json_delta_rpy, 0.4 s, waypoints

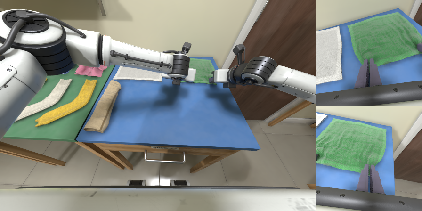R 601 -284 820, 72 1 -70, 1 -100 0, 6. L 614 -106 820, 69 -18 -70, -25 -97 0, 5. Base. Head 0 52. Camera 144 1 1181, 62 0 -78, 0 -100 0

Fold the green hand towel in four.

{"right": {"position": {"x": 0.5, "y": 4.6, "z": -7.8}, "rotation": {"roll": -0.3, "pitch": 1.0, "yaw": -0.5}}, "left": {"position": {"x": 0.1, "y": -4.9, "z": -7.0}, "rotation": {"roll": 0.2, "pitch": 0.9, "yaw": -0.2}, "grip": 0.05}, "head": {"pan": 0.1, "tilt": 0.0}}
